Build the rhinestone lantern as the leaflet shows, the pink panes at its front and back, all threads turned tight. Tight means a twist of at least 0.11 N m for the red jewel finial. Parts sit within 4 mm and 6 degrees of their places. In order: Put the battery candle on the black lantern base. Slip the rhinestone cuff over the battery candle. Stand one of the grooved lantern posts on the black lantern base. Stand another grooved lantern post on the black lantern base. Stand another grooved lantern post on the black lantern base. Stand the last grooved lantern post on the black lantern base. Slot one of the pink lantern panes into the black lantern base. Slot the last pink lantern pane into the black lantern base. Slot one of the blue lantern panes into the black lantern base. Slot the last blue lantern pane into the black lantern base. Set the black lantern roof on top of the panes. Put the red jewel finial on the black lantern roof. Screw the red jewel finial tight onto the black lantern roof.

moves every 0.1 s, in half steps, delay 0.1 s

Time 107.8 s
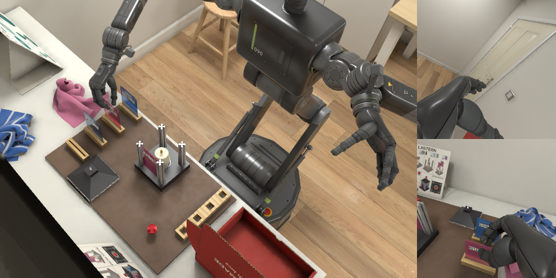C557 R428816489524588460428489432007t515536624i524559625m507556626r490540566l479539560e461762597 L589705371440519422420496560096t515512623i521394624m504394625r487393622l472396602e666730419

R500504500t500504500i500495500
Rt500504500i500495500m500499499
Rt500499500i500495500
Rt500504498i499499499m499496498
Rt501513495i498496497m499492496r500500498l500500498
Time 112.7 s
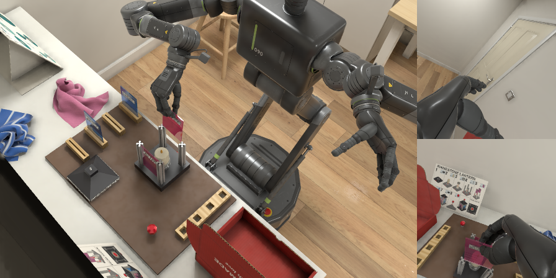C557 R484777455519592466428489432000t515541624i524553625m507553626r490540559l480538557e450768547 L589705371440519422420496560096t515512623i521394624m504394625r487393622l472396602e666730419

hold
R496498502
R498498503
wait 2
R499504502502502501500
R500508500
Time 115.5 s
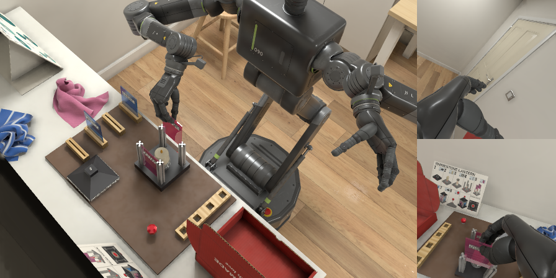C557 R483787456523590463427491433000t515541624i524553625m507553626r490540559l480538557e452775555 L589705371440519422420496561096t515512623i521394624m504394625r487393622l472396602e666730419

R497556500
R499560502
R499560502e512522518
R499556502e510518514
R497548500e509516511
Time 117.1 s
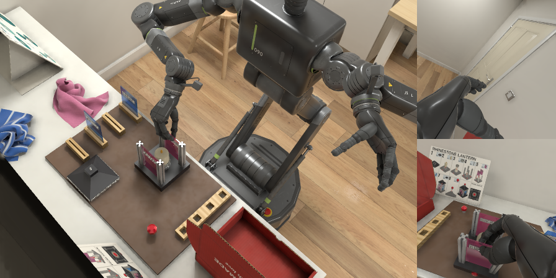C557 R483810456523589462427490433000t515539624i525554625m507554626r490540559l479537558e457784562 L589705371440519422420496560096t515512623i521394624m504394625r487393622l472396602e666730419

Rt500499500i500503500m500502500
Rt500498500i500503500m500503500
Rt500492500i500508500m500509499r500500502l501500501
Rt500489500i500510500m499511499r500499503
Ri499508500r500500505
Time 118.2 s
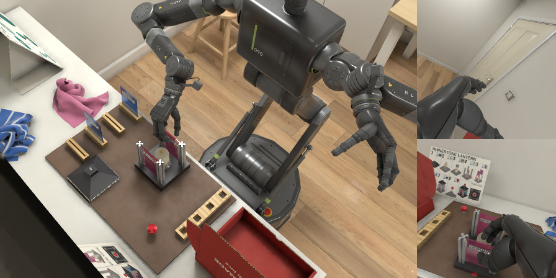C557 R483810456523589462427490433026t515527624i524567625m506568625r490540566l478539560e457784562 L589705371440519422420496560096t515512623i521394624m504394625r487393622l472396602e666730419

R497498500
R497488500
R497472500
R494448501505500503500
R485426504510500510500
R465418507517500517500
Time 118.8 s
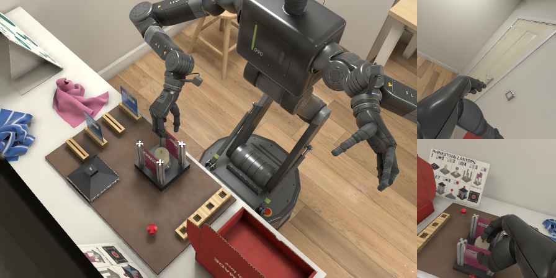C557 R481801456520591465427490432026t515527624i524567625m506568625r490540566l479539560e454780559 L589705371440519422420496560096t515512623i521394624m504394625r487393622l472396602e666730419

R442428513523498523500
R424446517526498526500
R413466522525500527500e483446503
R407482525525500527500
R404494525526500528500
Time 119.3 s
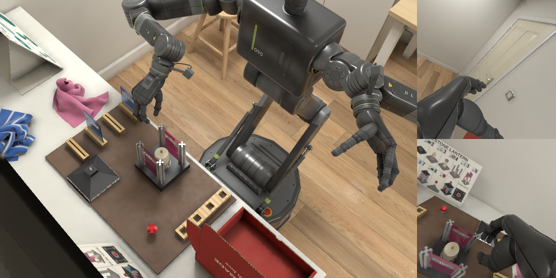C557 R461789461499599485430488430026t515527624i524567625m506568625r490540566l479539560e449766556 L589705371440519422420496560096t515512623i521394624m504394625r487393622l472396602e666730419

R405502523528498527500
R403506522525498527500
R406514522525500527500
R408518523525500527500
R408526523526500528500
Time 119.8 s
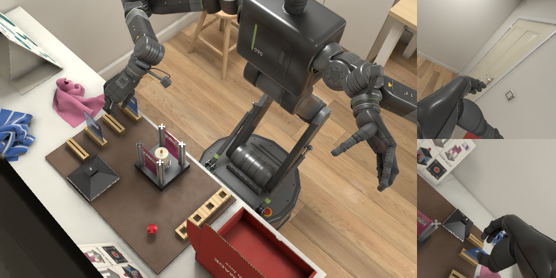C557 R436791468475596508433489426026t515527624i524567625m506568625r490540566l479539560e448762558 L589705371440519422420496560096t515512623i521394624m504394625r487393622l472396602e666730419

R411534522526500528500
R419548521525498527500e500502500
R431560517523498526500
R451562514518500520500
R475554507511500513500
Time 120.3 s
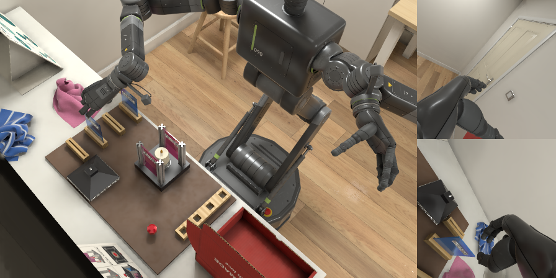C557 R416803473454584528436490424026t515527624i524567625m506568625r490540566l479539560e449764558 L589705371440519422420496560096t515512623i521394624m504394625r487393622l472396602e666730419

R492538501
R498516499
hold
hold
hold
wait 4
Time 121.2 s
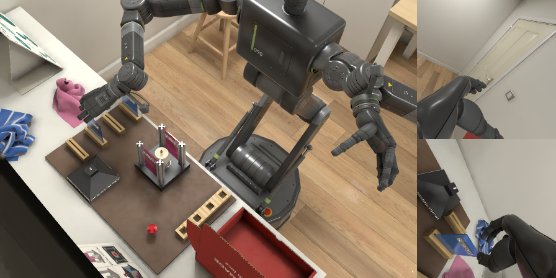C557 R415808473452583529437490423026t515527624i524567625m506568625r490540566l479539560e449766557 L589705371440519422420496560096t515512623i521394624m504394625r487393622l472396602e666730419

R503506502t500504500i500497500m500495500
R505514503
R502522504t500504500i500497500m500495500
R500528503t500504500i500497500m500495500
R499530502i500497500m500495500
R499526502t500504500i500496500m500495500
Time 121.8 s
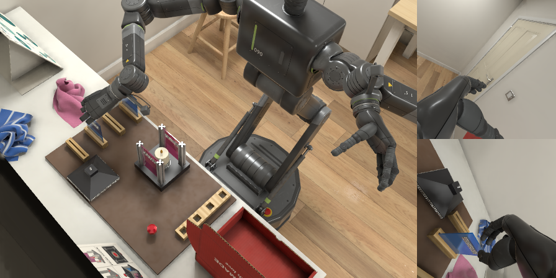C557 R415813474452583529437490423014t515532624i524562625m506560625r490540566l479539560e450769557 L589705371440519422420496560096t515512623i521394624m504394625r487393622l472396602e666730419

R500518500t500504500i500496500m500495500
R500510500t500504500i500496500m500495500
Rt500504500i500496500m500495500
Rt500504500i500496500m500498500
Rt499504500i500496500m500500499
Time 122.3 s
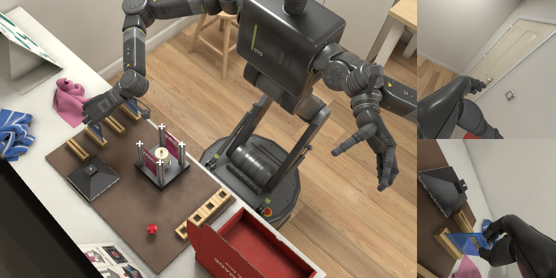C557 R415817474452583529437490423002t516538624i524556625m506554626r490540566l479539560e450770557 L589705371440519422420496560096t515512623i521394624m504394625r487393622l472396602e666730419

Rt499499500i500496500
Rt500507498i499497499m499494498r500500499l500501499
Rt502516494i498494497m499490496r500500497l501500497
Rt503523490i497490495m499488494l501500497
Rr500500497l501501497
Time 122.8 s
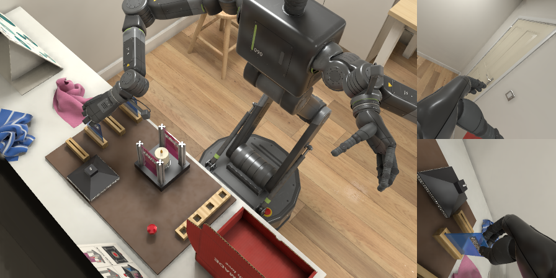C557 R415817474452583529437490423000t515540624i523554625m506553625r490540564l479539557e450770557 L589705371440519422420496560096t515512623i521394624m504394625r487393622l472396602e666730419

Rm499488494r500500497l501501497
Rl502498501
Rl501498501
Rl501499502
Rl501499502
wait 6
R500482503
R500464503
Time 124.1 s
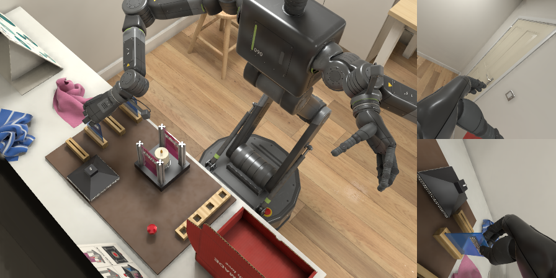C557 R415817474452583529437490423000t515541624i522554625m506553625r490540561l480537558e450770557 L589705371440519422420496560096t515512623i521394624m504394625r487393622l472396602e666730419

R500438500499498502500e492470504
R504426501500492500500
R506414499500480500500
R508410499501470498500
R514410498501464498500
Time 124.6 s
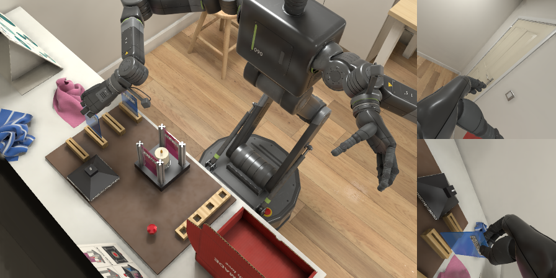C557 R416800474449583524444490418000t516541624i522554625m505552626r490540561l480537558e448761562 L589705371440519422420496560096t515512623i521394624m504394625r487393622l472396602e666730419

R518414496500460500500
R526418491500460500500
R534422487500462497500
R544428480500460497500e499468509
R549434476500460497500e498470506
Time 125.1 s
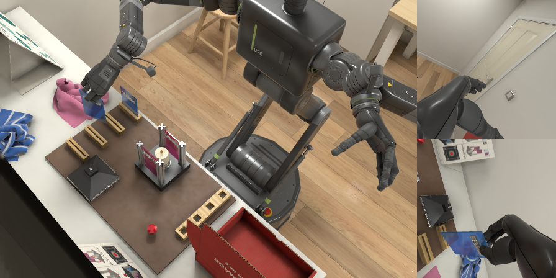C557 R423778470445583506476491403000t516541624i522554625m505552626r490540561l480537558e448753568 L589705371440519422420496560096t515512623i521394624m504394625r487393622l472396602e666730419

R557448472501462498500e497478498
R564456469501462498500
R570468466500460497500
R571476465500460497500
R573488463500460500500
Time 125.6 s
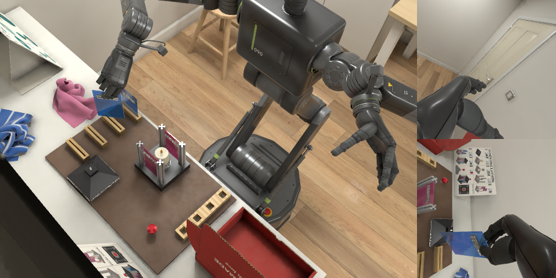C557 R439767462447584487511491401000t516541624i522554625m505552626r490540561l480537558e447749565 L589705371440519422420496560096t515512623i521394624m504394625r487393622l472396602e666730419

R574492462498460499500
R573500463500462497500
R573502463500462497500
R573506463501462498500
R573506463501460498500e499500460
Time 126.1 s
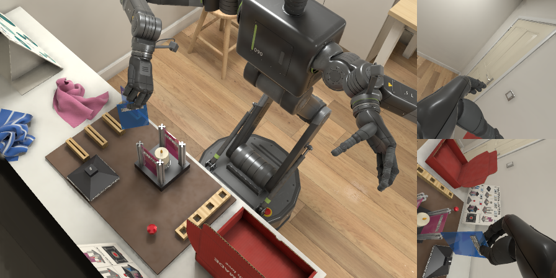C557 R459766451455584469544491411000t516541624i522554625m505552626r490540561l480537558e447750556 L589705371440519422420496560096t515512623i521394624m504394625r487393622l472396602e666730419

R574510462501460498500
R571514462500460497500
R570526464500462497500
R562534468498466499500
R545538478498478499500
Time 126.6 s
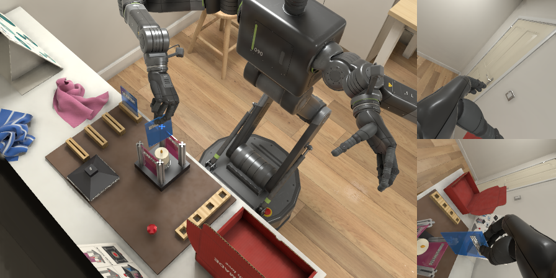C557 R478771441469585457572491431000t516541624i522554625m505552626r490540561l480537558e447754545 L589705371440519422420496560096t515512623i521394624m504394625r487393622l472396602e666730419

R523538489500488500500
R507524497
hold
hold
hold
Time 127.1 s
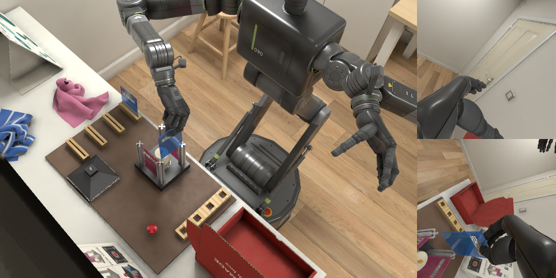C557 R483777438473585454577491437000t516541624i522554625m505552626r490540561l480537558e448757543 L589705371440519422420496560096t515512623i521394624m504394625r487393622l472396602e666730419

R496500502500496497500
R494502501501492496500
R492504501502492497500
R494502501502492497500
R494502501
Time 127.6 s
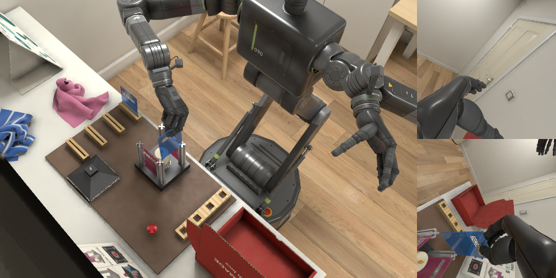C557 R482778438477586454580490441000t516541624i522554625m505552626r490540561l480537558e448757543 L589705370440519422420496560096t515512623i521394624m504394625r487393622l472396602e666730419

R496502502501496498500
hold
R499504502
R499506502
R499506502
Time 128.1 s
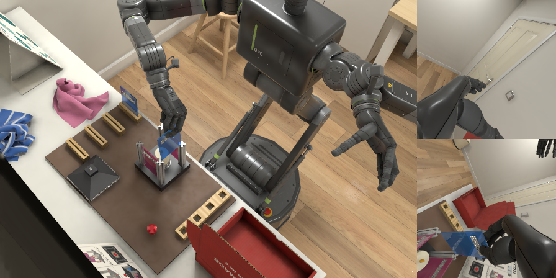C557 R482779438479586454581490442000t516541624i522554625m505552626r490540561l480537558e448758543 L589705370440519422420496560096t515512623i521394624m504394625r487393622l472396602e666730419

R497504500
R496504499
R496506499
R497508500
R499508502
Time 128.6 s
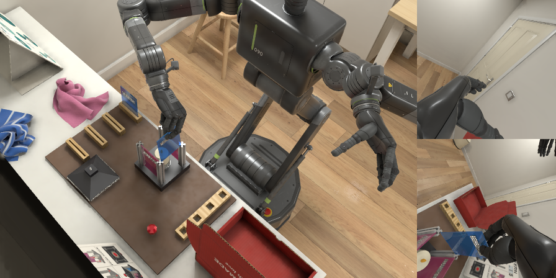C557 R481781438479586454581490442000t516541624i522554625m505552626r490540561l480537558e448759543 L589705370440519422420496560096t515512623i521394624m504394625r487393622l472396602e666730419

R499504502
R499502502
hold
hold
hold
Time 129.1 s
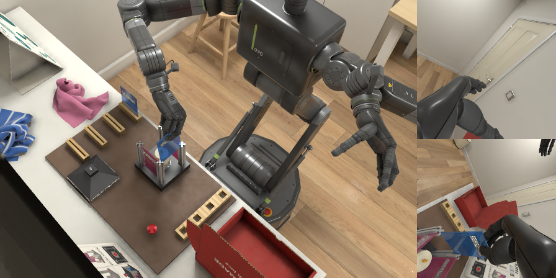C557 R481782438479586454581490442000t516541624i522554625m505552626r490540561l480537558e448760543 L589705370440519422420496560096t515512623i521394624m504394625r487393622l472396602e666730419

R503506502499500504500
R507514505497500508500
R513522506497500510500e499500504
R511530508497500510500
R507538505
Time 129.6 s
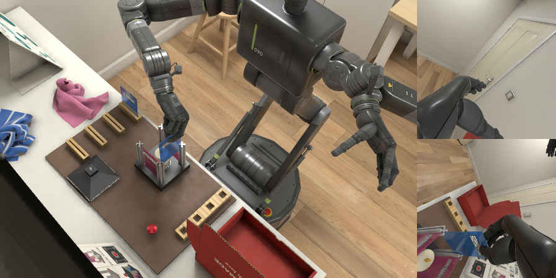C557 R483786438473584453582494443000t516541624i522554625m505552626r490540561l480537558e448760544 L589705370440519422420496560096t515512623i521394624m504394625r487393622l472396602e666730419

R502550504
R499556502
R497560500
R497558500
R499556502
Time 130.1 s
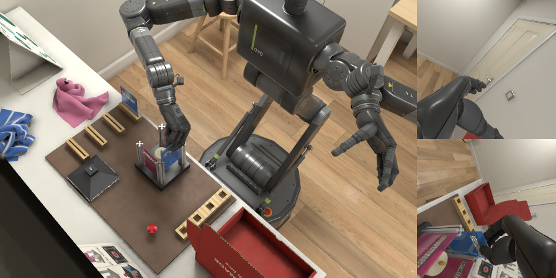C557 R484801438472584453582495443000t516541624i522554625m505552626r490540561l480537558e450767546 L589705370440519422420496560096t515512623i521394624m504394625r487393622l472396602e666730419

R500548503
R499540502
R499528502
R499518502
R499508502
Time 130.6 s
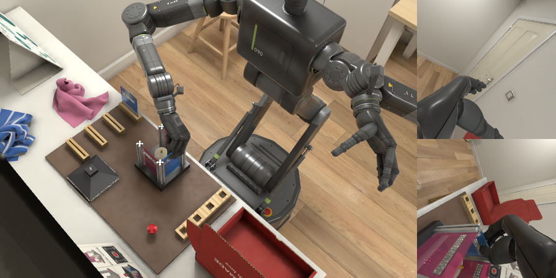C557 R484810439472584452582494443000t516541624i522554625m505552626r490540561l480537558e451772547 L589705371440519422420496560096t515512623i521394624m504394625r487393622l472396602e666730419

R499504502
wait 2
Rt501511496i499495498m500494497l500499501
Rt501500500i500499500m500499500l500500501
Rt500499500i500501500m500501500l500501500
Rt500499500i500502500m500502500l500501499
Rt500499500i500503500m500502500
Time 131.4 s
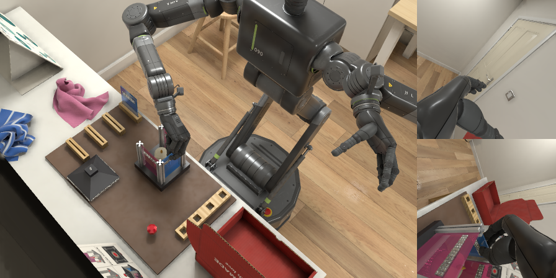C557 R484811439472583452582494443001t516538624i522556625m506554626r490540561l479537558e451772547 L589705371440519422420496560096t515512623i521394624m504394625r487393622l472396602e666730419

Rt500498500i500503500m500503500l501500500
Rt500491500i500509500m500510500r500500502l500500501
Rt500489500i501511500m500512499l500501501
Ri501507500r500500502
Rt499495500r500500502
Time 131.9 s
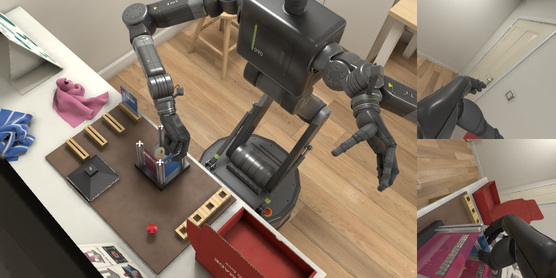C557 R484811439472584453582495443023t516528624i523567625m506566625r490540563l479538559e451772547 L589705371440519422420496560096t515512623i521394624m504394625r487393622l472396602e666730419

Rm501501500r500500502l500501501
Rr500500502
R499498502r500500502
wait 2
R499496502
R499488502
R499472502
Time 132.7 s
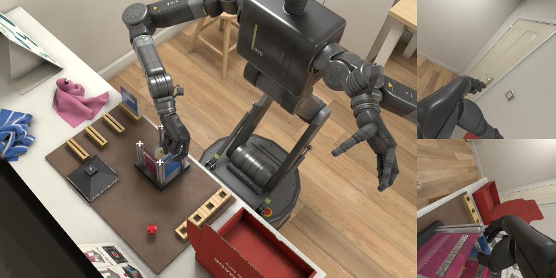C557 R484811439472584452582495443026t515526624i523567625m507567625r490540566l479539560e451772547 L589705371440519422420496560096t515512623i521394624m504394625r487393622l472396602e666730419

R495450507500508500500
R491428513500520500500
R482424529498532499500
R471432548498544499500
R461448563498550499500
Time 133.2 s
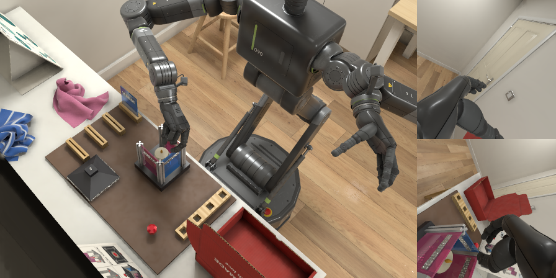C557 R481796443465583457571494430026t515526624i523567625m507567625r490540566l479539560e449766551 L589705370440519422420496560096t515512623i521394624m504394625r487393622l472396602e666730419

R454464573498554499500e497480557
R451480576498554499500
R450488577498554499500
R450496577500554497500
R448502576500554497500
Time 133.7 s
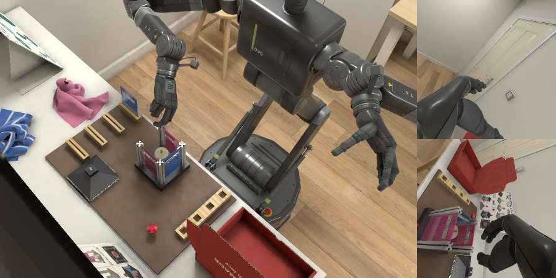C557 R469789462450583476531492405026t515526624i523567625m507567625r490540566l479539560e449763566 L589705371440519422420496561096t515512623i521394624m504394625r487393622l472396602e666730419

R448508576498554499500
R447512578498554499500
R447516578500554497500
R447518575501552498500
R449526572501554498500
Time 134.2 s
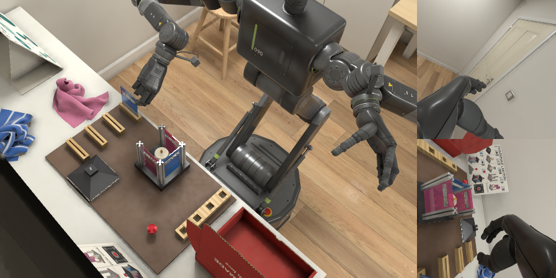C557 R455791483446584500483490402026t515526624i523567625m507567625r490540566l479539560e453762579 L589705371440519422421496561096t515512623i521394624m504394625r487393622l472396602e666730419

R450532570500554500500
R454544565498552499500e509500521
R460556557500548497500
R469556540501538498500
R483550520500522500500
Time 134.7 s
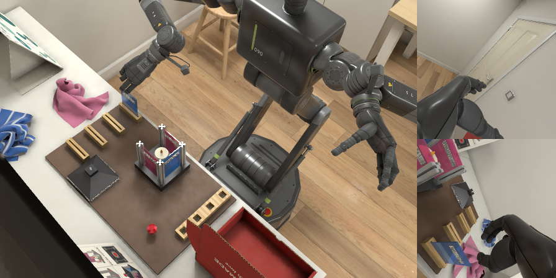C557 R444802501453585523442489419026t515526624i523567625m507567625r490540566l479539560e455764584 L589705371440519422420496560096t515512623i521394624m504394625r487393622l472396602e666730419

R493536507500512500500
hold
R498502499
hold
hold
hold
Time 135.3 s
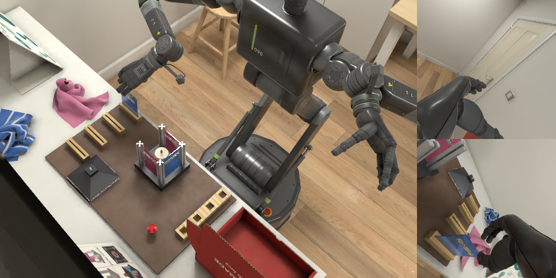C557 R443808502455585526436490424026t515526624i523567625m507567625r490540566l479539560e455766584 L589705371440519422420496560096t515512623i521394624m504394625r487393622l472396602e666730419

hold
hold
R498500499
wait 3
R499506502t500505500i500497500m500495500
R500514503
R500524503i500497500m500495500
R500528500t500504500i500497500m500495500
R498528499i500497500m500495500
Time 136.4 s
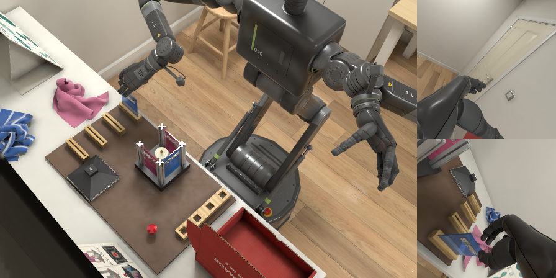C557 R443813503455585526436490424016t515532624i523563625m507561625r490540566l479539560e456767584 L589705371440519422420496560096t515512623i521394624m504394625r487393622l472396602e666730419

R500526500t500504500i500497500m500495500
R500520500t500504500i500497500m500495500
R498510499t500504500i500496500m500495500
R498504499t500504500m500495500
Rt500504500i500496500m500496500
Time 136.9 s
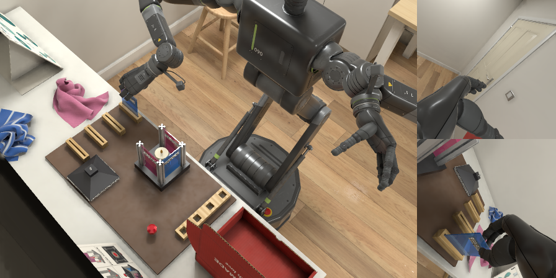C557 R443817503455585526436489424004t515537624i523558625m507553626r490540566l479539560e456769584 L589705371440519422420496560096t515512623i521394624m504394625r487393622l472396602e666730419

Rt500499500i500496500m499500500
Rt500499500i500496500
Ri500496500m500500499
Rt500504499i500499500m500497499
Rt501511496i499496498m500494497r500501498l500501498
Rt502517494i498494497m499492496r500500497l501500497
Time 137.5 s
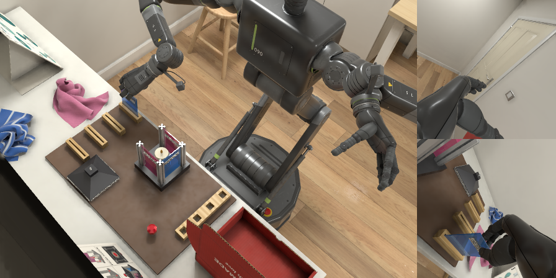C557 R443817503455585526436490424000t515538624i524554625m506553625r490540565l479539559e456769584 L589705371440519422420496560096t515512623i521394624m504394625r487393622l472396602e666730419

Ri498493497m499492496l501500497
Rl502498500
hold
hold
Rl501498501
Ri499494498
Rl501499502
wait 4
R498482499
